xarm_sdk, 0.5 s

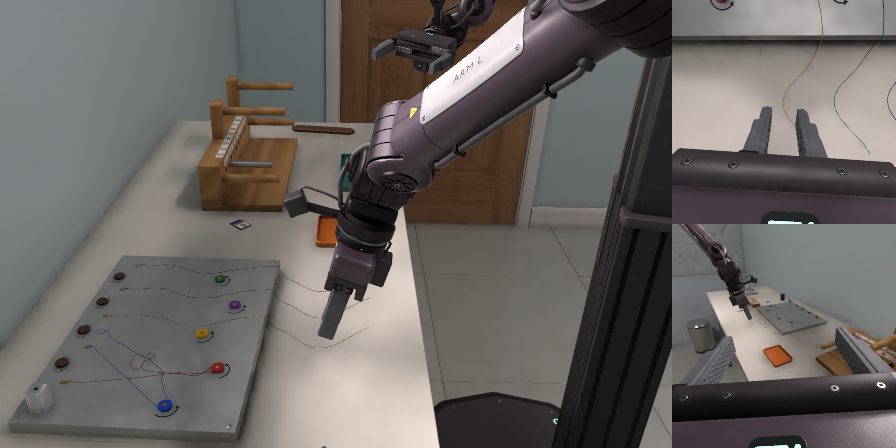R 328 -233 1039, 25 96 -7, 96 -25 10, 110. L 302 335 842, 27 13 -95, 17 -98 -9, 26. Base. Camera 113 944 1327, 25 -84 -48, -96 -29 0
right.set_servo_cartesian([327.6, -232.9, 1039.2, 126.3, -83.1, 129.2])
right.set_gripper_position(850)
left.set_servo_cartesian([301.7, 334.9, 842.1, -174.7, -16.7, 8.1])
left.set_gripper_position(199)
base.move(0.0, 0.0, 0.0)

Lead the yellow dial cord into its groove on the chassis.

right.set_servo_cartesian([327.5, -233.0, 1039.1, 125.9, -83.1, 129.5])
left.set_servo_cartesian([315.2, 341.6, 814.4, -179.7, -0.8, 10.2])
left.set_gripper_position(69)
base.move(-0.1, 0.1, 0.0)
